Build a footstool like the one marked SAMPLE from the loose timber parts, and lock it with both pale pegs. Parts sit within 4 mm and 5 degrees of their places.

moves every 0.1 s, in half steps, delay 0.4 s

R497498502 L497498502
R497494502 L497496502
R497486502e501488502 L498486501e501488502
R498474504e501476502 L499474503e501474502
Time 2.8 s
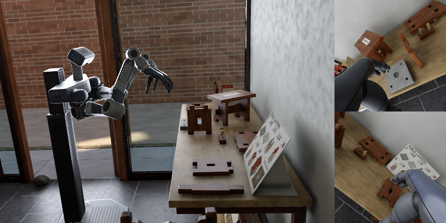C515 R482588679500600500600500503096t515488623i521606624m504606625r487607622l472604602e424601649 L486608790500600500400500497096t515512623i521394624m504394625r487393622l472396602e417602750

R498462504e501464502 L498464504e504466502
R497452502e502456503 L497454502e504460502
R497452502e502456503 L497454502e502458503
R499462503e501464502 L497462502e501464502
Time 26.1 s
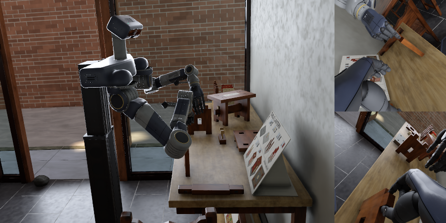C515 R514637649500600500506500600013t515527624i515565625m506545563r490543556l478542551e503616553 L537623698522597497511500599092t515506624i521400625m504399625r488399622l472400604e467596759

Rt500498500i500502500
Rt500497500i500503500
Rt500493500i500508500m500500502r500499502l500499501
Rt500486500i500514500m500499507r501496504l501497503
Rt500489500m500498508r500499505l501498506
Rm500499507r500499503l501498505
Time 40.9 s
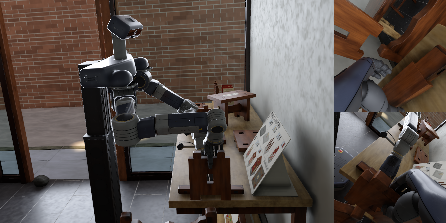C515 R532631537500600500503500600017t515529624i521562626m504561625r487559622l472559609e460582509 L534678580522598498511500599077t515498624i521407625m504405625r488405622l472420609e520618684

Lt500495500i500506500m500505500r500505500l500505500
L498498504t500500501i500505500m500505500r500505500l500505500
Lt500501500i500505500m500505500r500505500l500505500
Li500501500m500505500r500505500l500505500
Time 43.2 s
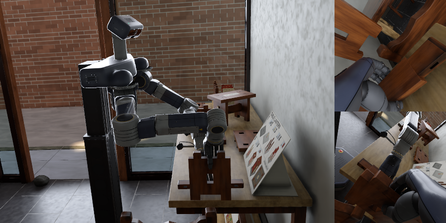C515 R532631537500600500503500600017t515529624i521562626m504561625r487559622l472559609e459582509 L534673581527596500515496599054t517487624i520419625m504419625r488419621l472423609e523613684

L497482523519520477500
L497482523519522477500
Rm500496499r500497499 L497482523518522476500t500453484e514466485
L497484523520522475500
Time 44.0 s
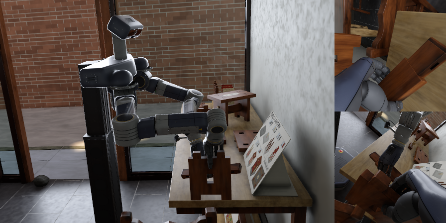C515 R532631537500600500503500600017t515529624i520562626m503561625r488559622l472559609e459582509 L536664590562578511538458582054t516487624i520419625m504419625r488419621l472423609e530600679

Rt498514496i500491497m501497499 L498484524520520475500
Rt499515495r500498499 L498484524521520476500
Rt499516495 L500484523518522476500
Rt499517495 L499484526518522476500
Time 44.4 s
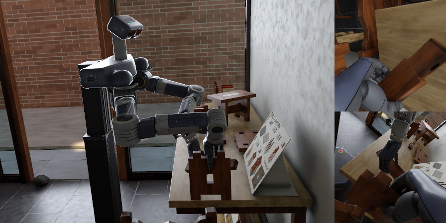C515 R532631537500600500503500600017t515529624i520562626m503561625r488559621l472559609e459582509 L536660595577563510541439568054t515487624i520419625m504418625r488418621l472423609e532594677

Ri500490496m500496498 L499484526518520476500e504470486
Rt499518494 L499484526518520476500
L499484526521520476500
R499496505t500520493i500489496r501497499 L501484525521522476500
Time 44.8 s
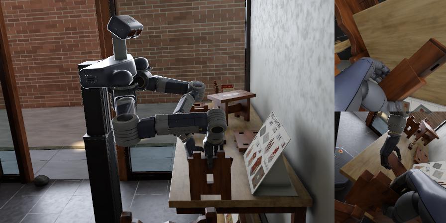C515 R532631537500600500503500600017t515529624i520562626m504561626r488559621l472559609e460582509 L537657600589546504538423551054t515487624i520419625m504418625r488418621l472423609e533589675

R500496521t500522493m500495498 L501486525518522476500
R502496543t500522492i499488496e510496501 L502484527518520476500
R503494565500498500500e513496502 L500484528518520476500
R503494577e521502504 L502484527518520476500
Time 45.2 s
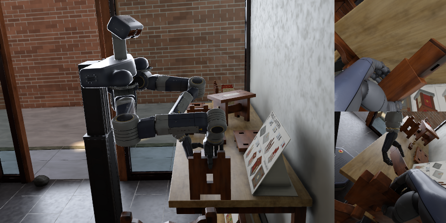C515 R532631537500600500503500600017t515529624i521562625m504561625r488559621l472559609e460582509 L538653605596529495529410532054t515487624i520419625m504418625r488418621l472423609e533583673

R505496580500496500500e526504505 L501486525519520477500
R505496576t500520493e529500506 L500486523517520478500
R504496558 L499488519513514483500
R502494538 L501490513509508488500
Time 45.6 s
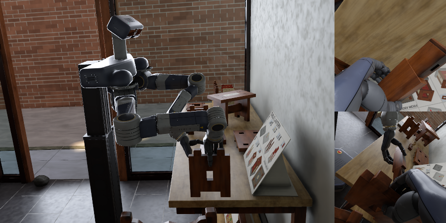C515 R533631548500600500502500600016t515530624i520562625m504561625r488560621l472559609e462582510 L538649609598512482515402515054t515487624i520419625m504418625r488418621l472423609e533578671

R499494522500500500500 L500494507
hold
L497498502500500500500
Rt500519494i500488496
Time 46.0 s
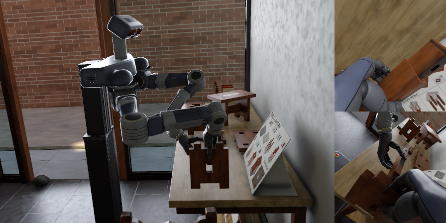C515 R535632562499600500500500600017t515530624i520562625m504561625r488560621l472559609e467582511 L539646613595501470502400502054t515487624i520419625m504418625r488418621l472423609e533575669

hold
B499505500
B497513500
R497494506 B495523500
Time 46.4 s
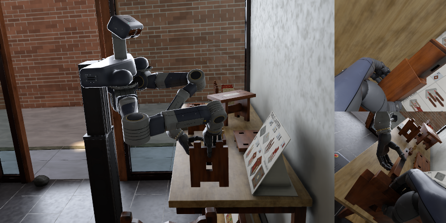C515 R535632563499600500500500600017t515530624i520562625m504561625r488560621l472559609e467582511 L539646613595500469500400500054t515487624i520419625m504418625r488418621l472423609e533574669

B493532500
B491540500
B490547500
B488554500
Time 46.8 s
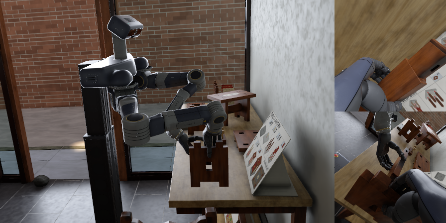C515 R535632566499600501501499600017t515529624i521562625m504561625r488559621l472559609e467582516 L539646616595500469500400500054t514487624i520419625m504418625r488418621l472423609e532574675

L498498501 B487558500
B487561501
B486564501
B486565500
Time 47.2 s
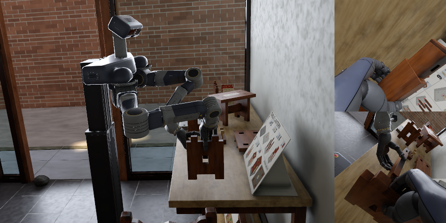C515 R533631587499600500500500600017t515529624i521562625m504561625r488559621l472559609e465582537 L537646637595500469500400500054t514487624i520419625m504418625r488418621l472423609e530574696

B486565500
B486563500
B487559500
B488554500
